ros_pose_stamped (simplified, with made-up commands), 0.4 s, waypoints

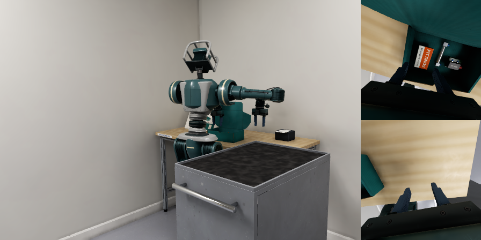R 317 -336 166, -1 1 -100, -12 -99 -1, 52. L 405 72 128, 0 1 -100, -8 -100 -1, 62. Base. Camera -1762 -1129 533, 80 59 -14, 59 -81 -3
right_pose: {position: {x: 0.3171, y: -0.3358, z: 0.1658}, orientation: {x: -0.998, y: 0.061, z: 0.004, w: 0.004}}
right_gripper: {position: 0.0525}
left_pose: {position: {x: 0.4050, y: 0.0717, z: 0.1280}, orientation: {x: -0.999, y: 0.039, z: -0.001, w: 0.003}}
left_gripper: {position: 0.0622}
base: {forward: 0.0000, left: 0.0000, turn_left: 0.000}

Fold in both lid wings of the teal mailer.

right_pose: {position: {x: 0.3172, y: -0.3351, z: 0.1663}, orientation: {x: -0.998, y: 0.061, z: 0.004, w: 0.004}}
left_pose: {position: {x: 0.4028, y: 0.1424, z: 0.1541}, orientation: {x: -1.000, y: -0.017, z: 0.003, w: 0.002}}
